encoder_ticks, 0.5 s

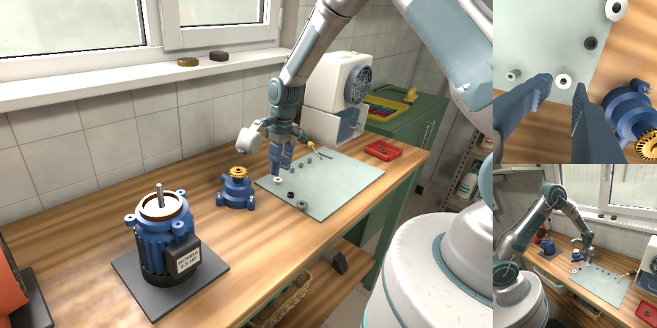R joints -11 45 102 4 33 -15, 570 119 64, -2 4 -100, -39 92 4, 35. Torso joints 271. Base. Camera -127 487 539, 81 -31 -50, -35 -94 3
1919,2559,3210,2098,2427,1873,35,271,0,0,2048

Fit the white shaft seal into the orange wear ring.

1924,2607,3199,2110,2387,1856,35,271,0,0,2048
